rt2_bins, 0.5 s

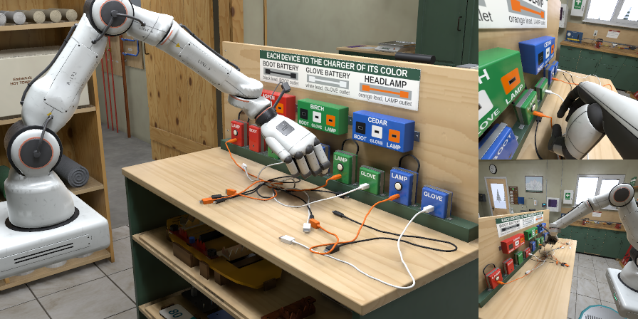R 728 -239 73, 45 -3 -89, -6 -100 0, 6, tips 25 47 155, 25 87 157, 9 62 105, -14 57 94, -30 56 85. Base. Camera -276 -1300 570, 55 78 -30, 81 -58 -2

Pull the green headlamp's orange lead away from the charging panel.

0 151 169 89 125 128 110 243 128 128 128 128 128 128 128 128 128 128 128 128 128 128 128 128 128 128
